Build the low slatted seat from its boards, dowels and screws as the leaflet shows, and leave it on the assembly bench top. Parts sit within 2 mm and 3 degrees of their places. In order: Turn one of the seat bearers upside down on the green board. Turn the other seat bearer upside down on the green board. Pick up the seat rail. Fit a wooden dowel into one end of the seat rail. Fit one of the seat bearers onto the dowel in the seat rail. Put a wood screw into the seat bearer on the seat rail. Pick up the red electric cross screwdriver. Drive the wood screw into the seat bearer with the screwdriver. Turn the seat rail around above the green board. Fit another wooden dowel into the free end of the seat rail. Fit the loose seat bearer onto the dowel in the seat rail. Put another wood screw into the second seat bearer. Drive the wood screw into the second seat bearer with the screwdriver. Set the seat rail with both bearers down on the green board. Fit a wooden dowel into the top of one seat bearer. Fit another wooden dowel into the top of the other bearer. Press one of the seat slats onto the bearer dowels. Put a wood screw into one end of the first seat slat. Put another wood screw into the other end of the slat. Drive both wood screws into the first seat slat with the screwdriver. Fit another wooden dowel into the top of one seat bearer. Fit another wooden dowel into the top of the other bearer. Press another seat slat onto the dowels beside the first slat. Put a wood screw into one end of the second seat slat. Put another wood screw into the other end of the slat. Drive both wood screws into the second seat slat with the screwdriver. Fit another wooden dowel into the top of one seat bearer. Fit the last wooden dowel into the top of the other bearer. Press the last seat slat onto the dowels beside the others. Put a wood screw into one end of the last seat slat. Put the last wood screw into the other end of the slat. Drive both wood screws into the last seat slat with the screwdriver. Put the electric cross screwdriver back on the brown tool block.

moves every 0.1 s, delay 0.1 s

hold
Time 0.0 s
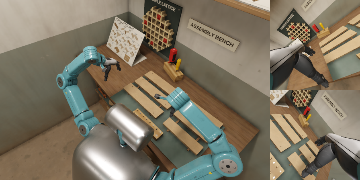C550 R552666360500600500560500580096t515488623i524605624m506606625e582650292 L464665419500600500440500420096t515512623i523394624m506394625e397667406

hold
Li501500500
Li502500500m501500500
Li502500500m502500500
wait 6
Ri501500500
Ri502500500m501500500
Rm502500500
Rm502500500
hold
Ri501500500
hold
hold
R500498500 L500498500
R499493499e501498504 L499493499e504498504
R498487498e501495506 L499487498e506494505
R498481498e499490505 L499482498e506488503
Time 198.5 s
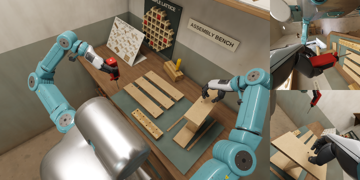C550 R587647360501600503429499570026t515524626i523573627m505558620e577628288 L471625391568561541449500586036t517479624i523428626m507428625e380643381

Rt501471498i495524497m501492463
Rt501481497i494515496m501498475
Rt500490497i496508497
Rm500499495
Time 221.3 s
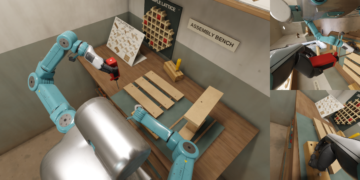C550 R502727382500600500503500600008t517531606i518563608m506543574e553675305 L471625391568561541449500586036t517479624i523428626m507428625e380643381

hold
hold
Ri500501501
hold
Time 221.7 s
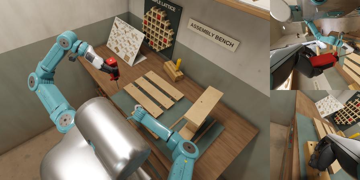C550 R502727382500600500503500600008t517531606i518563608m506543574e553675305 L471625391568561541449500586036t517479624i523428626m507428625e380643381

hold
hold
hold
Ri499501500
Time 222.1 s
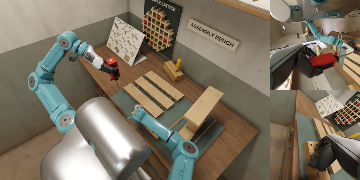C550 R502727382500600500503500600008t517531606i518563608m506543574e553675305 L471625391568561541449500586036t517479624i523428626m507428625e380643381

hold
hold
hold
hold
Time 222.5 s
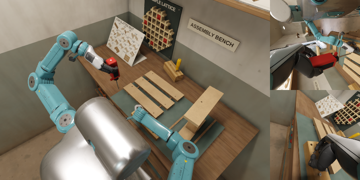C550 R502727382500600500503500600008t517531606i518563607m506543574e553675305 L471625391568561541449500586036t517479624i523428626m507428625e380643381

hold
Ri499501501
hold
hold
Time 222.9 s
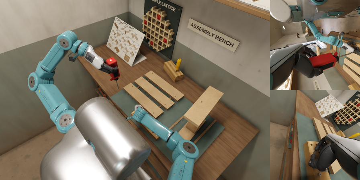C550 R502727382500600500503500600008t517531606i518563607m506543574e553675305 L471625391568561541449500586036t517479624i523428626m507428625e380643381

Ri499500501
hold
hold
Ri499501501
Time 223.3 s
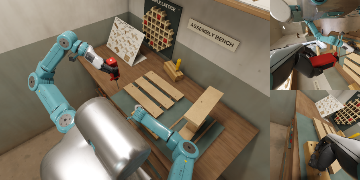C550 R502727382500600500503500600008t517531606i518563608m506543574e553675305 L471625391568561541449500586036t517479624i523428626m507428625e380643381

hold
hold
hold
R499500500
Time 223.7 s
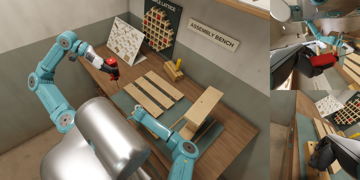C550 R502727382500600500503500600008t517531606i518563608m506543574e553675305 L471625391568561541449500586036t517479624i523428626m507428625e380643381

hold
R499501500
hold
hold
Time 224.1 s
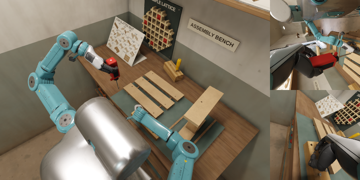C550 R502727382500600500503500600008t517531606i518563608m506543574e553675305 L471625391568561541449500586036t517479624i523428626m507428625e380643381

hold
hold
hold
hold
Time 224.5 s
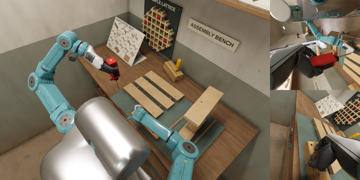C550 R502727382500600500503500600008t517531606i518563608m506543574e553675305 L471625391568561541449500586036t517479624i523428626m507428625e380643381

hold
hold
hold
hold
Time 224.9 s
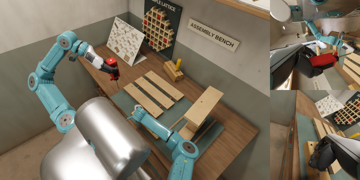C550 R502727382500600500503500600008t517531606i518563608m506543574e553675305 L471625391568561541449500586036t517479624i523428626m507428625e380643381

hold
hold
hold
hold
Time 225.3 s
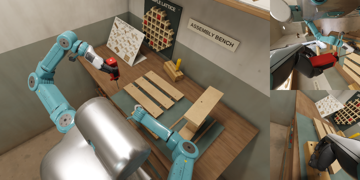C550 R502727382500600500503500600008t517531606i518563608m506543574e553675305 L471625391568561541449500586036t517479624i523428626m507428625e380643381

Ri500500501
hold
hold
hold
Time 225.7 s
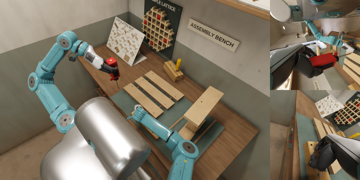C550 R502727382500600500503500600008t517531606i518563608m506543574e553675305 L471625391568561541449500586036t517479624i523428626m507428625e380643381

hold
hold
hold
hold
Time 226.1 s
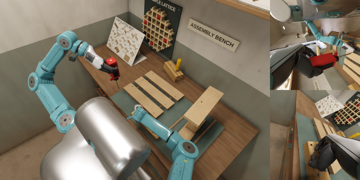C550 R502727382500600500503500600008t517531606i518563608m506543574e553675305 L471625391568561541449500586036t517479624i523428626m507428625e380643381

hold
hold
hold
Ri499501501
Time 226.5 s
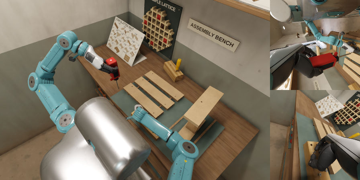C550 R502727382500600500503500600008t517531606i518563608m506543574e553675305 L471625391568561541449500586036t517479624i523428626m507428625e380643381

hold
hold
hold
hold
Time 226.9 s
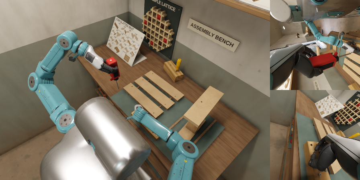C550 R502727382500600500503500600008t517531606i518563608m506543574e553675305 L471625391568561541449500586036t517479624i523428626m507428625e380643381

hold
hold
Ri499501500
hold
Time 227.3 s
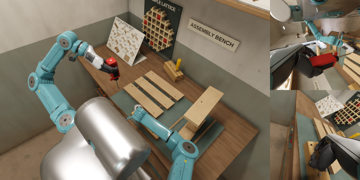C550 R502727382500600500503500600008t517531606i518563608m506543574e553675305 L471625391568561541449500586036t517479624i523428626m507428625e380643381

hold
hold
hold
hold
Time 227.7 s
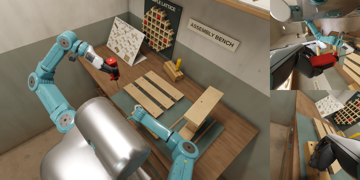C550 R502727382500600500503500600008t517531606i518563607m506543574e553675305 L471625391568561541449500586036t517479624i523428626m507428625e380643381

hold
Rt500501500i500499501
Rt500505500i500496500
Ri500495500
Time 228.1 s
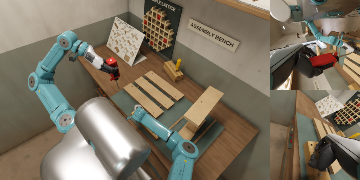C550 R502727382500600500503500600008t517531606i518563608m506543574e553675305 L471625391568561541449500586036t517479624i523428626m507428625e380643381

Ri501495500
Ri500500501
Rt500501500i500502500
Rt500502500
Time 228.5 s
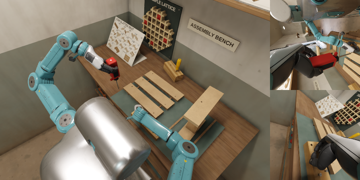C550 R502727382500600500503500600000t517536606i518559608m506543574e553675305 L471625391568561541449500586036t517479624i523428626m507428625e380643381

R500501500t500502500
R500501500t500503500
hold
Rt500499499i500499500
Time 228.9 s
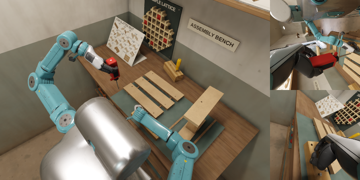C550 R502727382500600500503500600000t517537606i518560607m506543574e553675305 L471625391568561541449500586036t517479624i523428626m507428625e380643381

Rt500501498i500497499m500500497
hold
Rm500500497
Rm500500497
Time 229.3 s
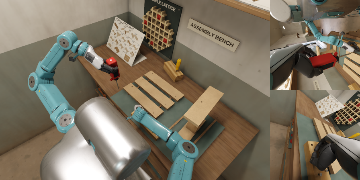C550 R502727382500600500503500600000t517538605i519558606m507544571e553675305 L471625391568561541449500586036t517479624i523428626m507428625e380643381

Ri500499500m500500497
Rm500500497
Rm500500497
Ri500499500m500500497
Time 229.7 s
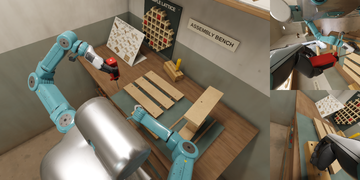C550 R502727382500600500503500600000t517538605i519558606m507544568e553675305 L471625391568561541449500586036t517479624i523428626m507428625e380643381

Rm500501498
Rt501502500
Rm500501499
hold
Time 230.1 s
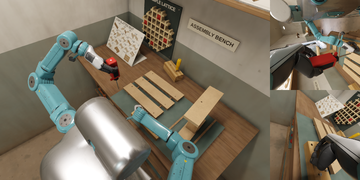C550 R502727382500600500503500600000t517538605i519558606m507544565e553675305 L471625391568561541449500586036t517479624i523428626m507428625e380643381

Rt500502499i500498500
hold
hold
Rt500503499
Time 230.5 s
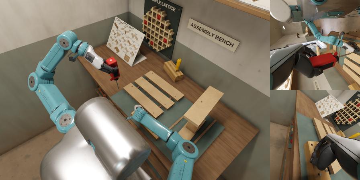C550 R502727382500600500503500600000t518538606i519557607m507545564e553675305 L471625391568561541449500586036t517479624i523428626m507428625e380643381

hold
hold
hold
hold
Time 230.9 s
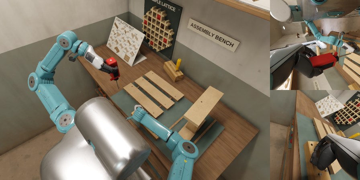C550 R502727382500600500503500600000t517538606i519557607m507545564e553675305 L471625391568561541449500586036t517479624i523428626m507428625e380643381

hold
R500499500
R500497500
R500494500
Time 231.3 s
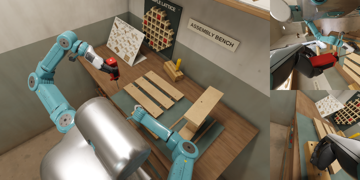C550 R502727382500600500503500600000t517538606i519557607m507545564e553675305 L471625391568561541449500586036t517479624i523428626m507428625e380643381

R500491500i501497499
R500490500
R500489500i500498499
R500488500t501502499
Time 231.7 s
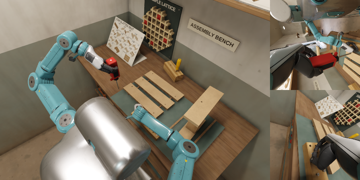C550 R502724382500600500503500600000t517540605i519556607m507545564e554674305 L471625391568561541449500586036t517479624i523428626m507428625e380643381

R500488500
R500486500
R500485500
R500489500t500502500
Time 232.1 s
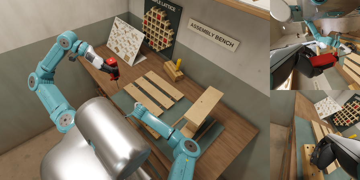C550 R502719382500600500503500600000t518540605i519556607m507545564e554671306 L471625391568561541449500586036t517479624i523428626m507428625e380643381

hold
Ri500498500
hold
hold
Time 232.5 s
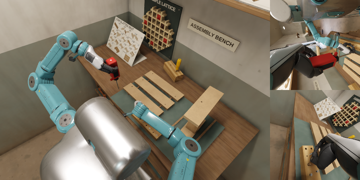C550 R502716382500600500503500600000t518540606i519556607m507545564e555670306 L471625391568561541449500586036t517479624i523428626m507428625e380643381

Rt500501500i500499500m500499501
Rm500499502
Rm500499503
Ri500498499
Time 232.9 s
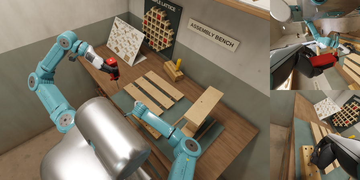C550 R502716382500600500503500600000t518540606i519556608m507544565e555670306 L471625391568561541449500586036t517479624i523428626m507428625e380643381

hold
hold
R503485499
R507469498500501500500e510475501
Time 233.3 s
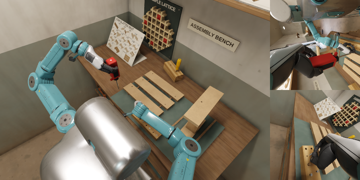C550 R502716382500600500503500600000t518540606i519556608m507544567e554670306 L471625391568561541449500586036t517479624i523428626m507428625e380643381

R517458496500502500500e518461499
R526454494500503500500e522453495
R533451493500504500500e524458489
R537449492500505500500e523466485
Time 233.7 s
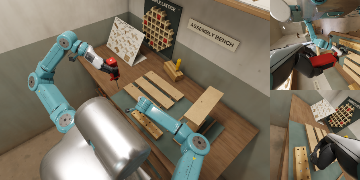C550 R509701380500600500506500600000t518540606i519556608m507544567e561656305 L471625391568561540449500586036t517479624i523428626m507428625e380643381

R540451491499504500500t500502499e522474483
R543453491499504500500e521476481
R545455491499504500500t500503498i501497498m500501499e520478479
R546455491500504500500t500502499e518479479
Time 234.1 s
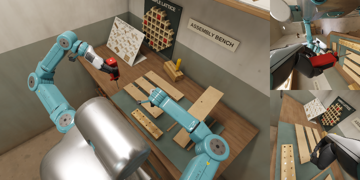C550 R525680377500600500512500599000t518540606i519556608m507544567e571644298 L471625391568561540449500586036t517479624i523428626m507428625e380643381

R547458490500504500500i500498499
R549460490500504500500i500499500m500500501
R551462489500504500500
R551464489500505500500
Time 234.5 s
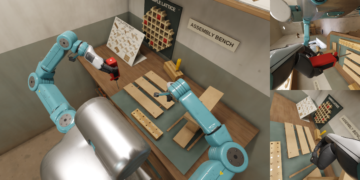C550 R545662373500600500518500598000t517540606i519556607m507544567e578636289 L471625391568561541449500586036t517479624i523428626m507428625e380643381

R552468489499505500500
R552472489499505499500
R550479490500505499500i500497498
R545486490500505500500m500500499
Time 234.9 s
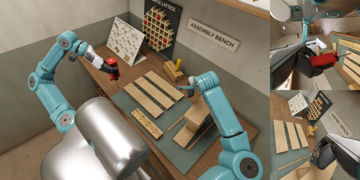C550 R567649368500600500524500597000t517540606i519556608m507544567e582631282 L471625391568561541449500586036t517479624i523428626m507428625e380643381

R537497492500504500500t501503499m500500498
R528507494500504499500
R516514497
R506515499t500501499i500498499
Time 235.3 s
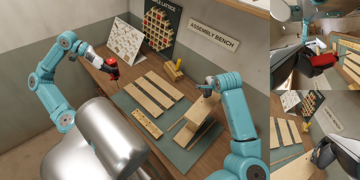C550 R583647365500600500530500595000t518541606i519555607m507544566e584631278 L471625391568561541449500586036t517479624i523428626m507428625e380643381

R500510500m500500501
hold
Ri500499500m500500502
hold
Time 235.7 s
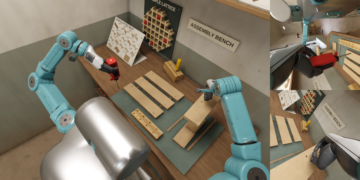C550 R584651365500600500531500595000t518540606i519555607m507544566e585634277 L471625391568561541449500586036t517479624i523428626m507428625e380643381

hold
hold
hold
R500503499503500501500
